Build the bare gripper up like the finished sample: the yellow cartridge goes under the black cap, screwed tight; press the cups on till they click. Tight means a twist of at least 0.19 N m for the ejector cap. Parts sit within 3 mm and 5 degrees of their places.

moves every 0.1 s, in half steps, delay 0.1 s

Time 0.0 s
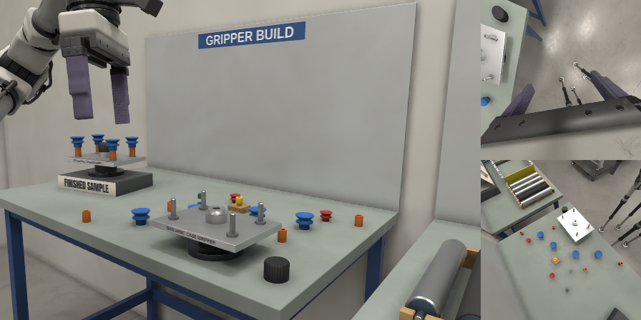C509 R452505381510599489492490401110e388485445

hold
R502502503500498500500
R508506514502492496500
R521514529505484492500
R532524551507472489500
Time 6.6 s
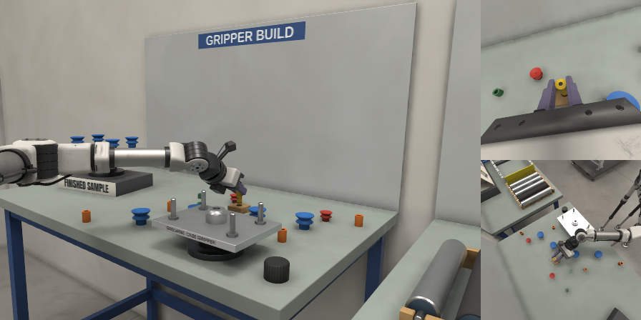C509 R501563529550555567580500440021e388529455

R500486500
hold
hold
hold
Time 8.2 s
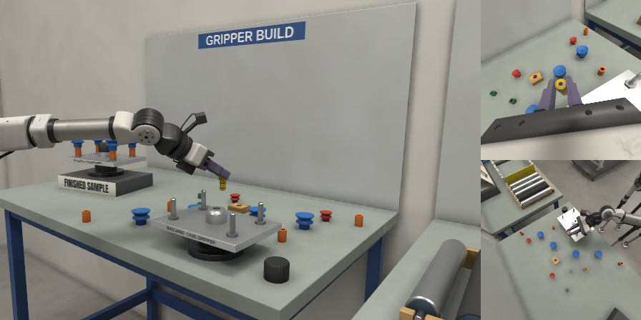C509 R488543480574554541548500412021e356518447

R479474414498520501500
R485482439498512501500e473480484
R493490469
R498496489500502500500
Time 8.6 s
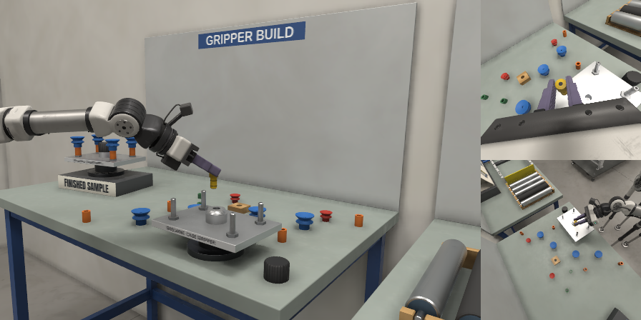C509 R485539467577555534540500408021e350514443

hold
R500500500
hold
R503504489
R506512472
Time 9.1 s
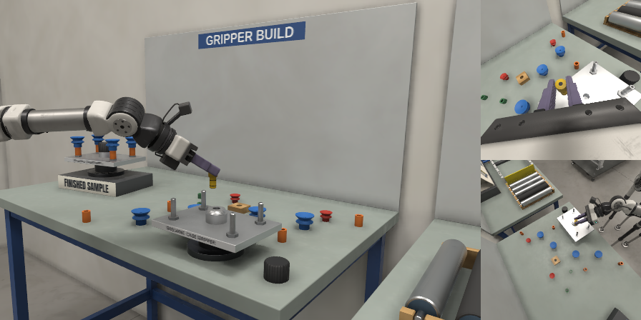C509 R485539466577555533540500408021e350514443

R512518455
R514520444
R513520449
R506524468
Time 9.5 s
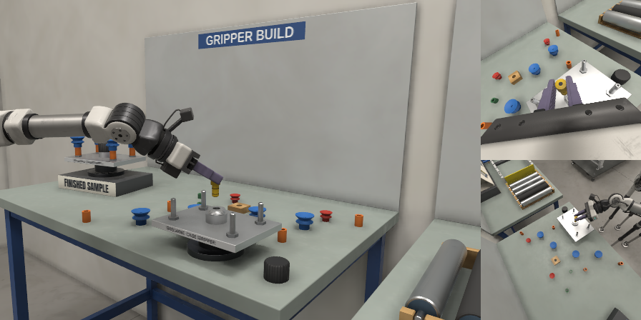C509 R488543456577555533540500408021e353517445

R503524486
R501520494
R500516500
R500518500
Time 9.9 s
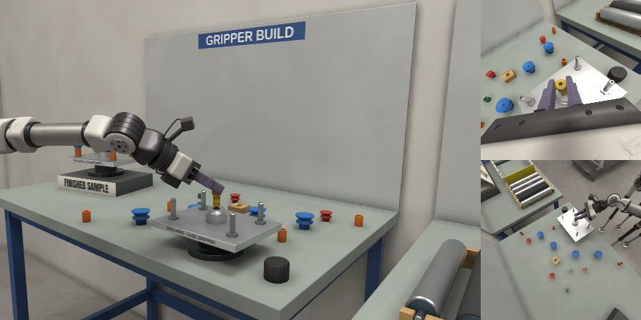C509 R488547454577555533540500408021e353520446

R500516500
hold
hold
hold
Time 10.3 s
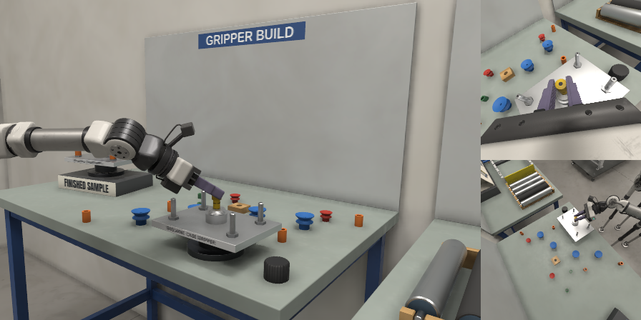C509 R488549454577555533540500408021e353522446

R500512500e500502500
R500524500e500508500
R500528500
R500522500500500500516
R500514500
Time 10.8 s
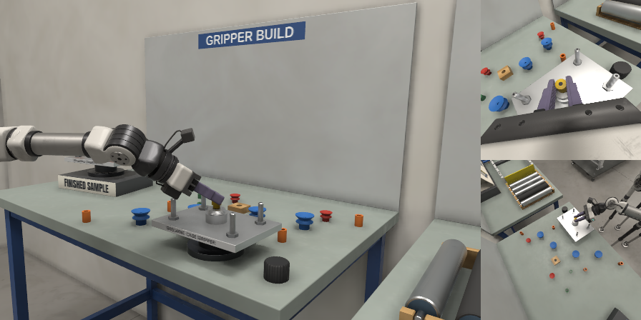C509 R488553454577555533540500408021e353524446

hold
hold
hold
hold
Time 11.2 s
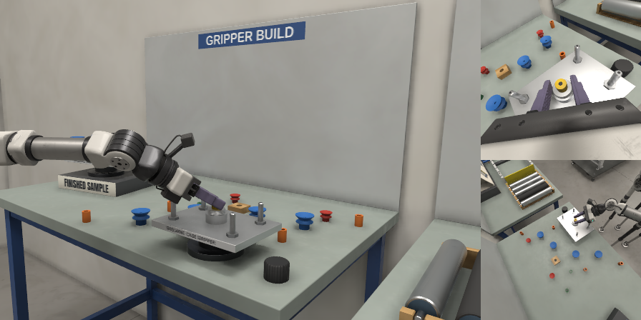C509 R488555454577555533540500408037e353525446

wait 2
R493480497
R489460493
R490452492497494507500
R504458491494484513500
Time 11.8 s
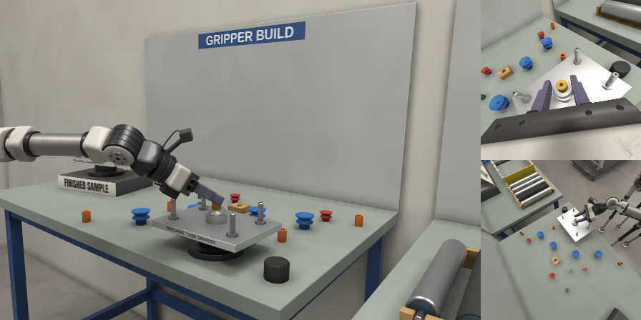C509 R486550454577555533540500408037e353520445

R531472485489474521500
R554488478482464528538
R573506469475450535500
R577518461468440539500e706420513
